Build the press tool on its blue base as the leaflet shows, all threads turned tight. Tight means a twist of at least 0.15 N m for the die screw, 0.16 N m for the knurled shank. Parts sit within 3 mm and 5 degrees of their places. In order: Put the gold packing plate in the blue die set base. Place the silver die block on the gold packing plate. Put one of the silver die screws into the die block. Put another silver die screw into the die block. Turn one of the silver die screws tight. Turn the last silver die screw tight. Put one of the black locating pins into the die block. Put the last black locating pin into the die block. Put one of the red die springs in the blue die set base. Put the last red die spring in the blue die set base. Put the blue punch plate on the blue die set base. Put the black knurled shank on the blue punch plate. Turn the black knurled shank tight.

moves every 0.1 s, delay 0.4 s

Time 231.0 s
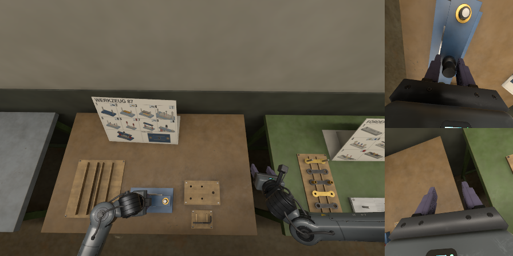C570 R575687270510578562599500485058e637597229 L445714233500600500483500599037e417639158 E500569

L499500501500446501500
L500500500500446500500
L500500500500446500500
L500499501501446500500
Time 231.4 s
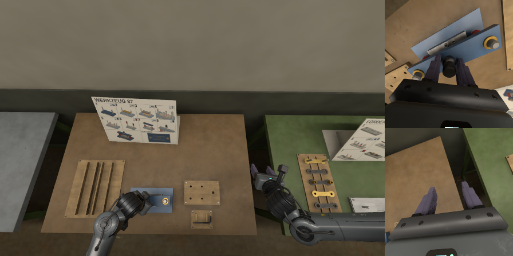C570 R575687270510578562599500485058e637597229 L445714233500600500415500553037e423636151 E500569

L500499501501446500500
L499500500500448500500
L500500500500454500500
L500500500500464500463
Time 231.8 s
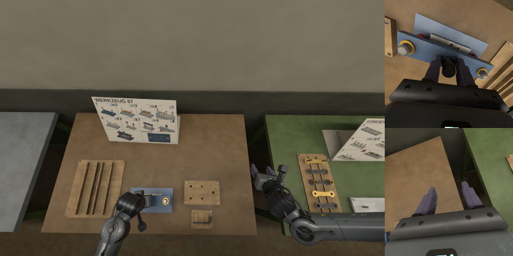C570 R575687270510578562599500485058e637597229 L445714233500600500404500473037e426635149 E500569

L499500500500480500500
L500500500500494500500
hold
hold
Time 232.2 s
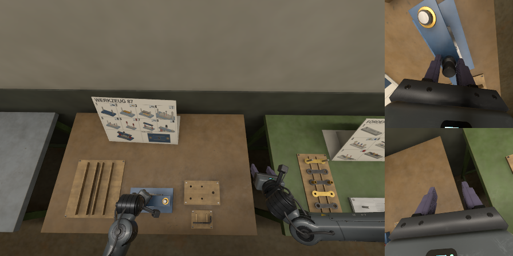C570 R575687270510578562599500485058e637597229 L445714233500600500448500415037e429635148 E500569

hold
L500500500500503501500
L500500500500516501500
L500500500500531500500
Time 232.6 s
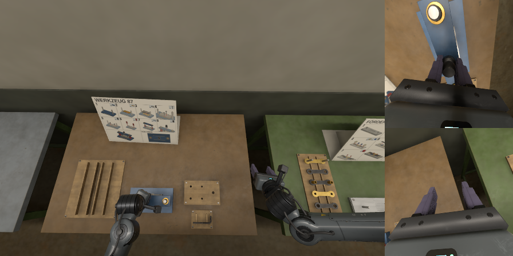C570 R575687270510578562599500485058e637597229 L445714233500600500458500409029e430635148 E500569

L500500500500544500500
L500500500500552500500
L500500500500555500500
L500500500500556500500
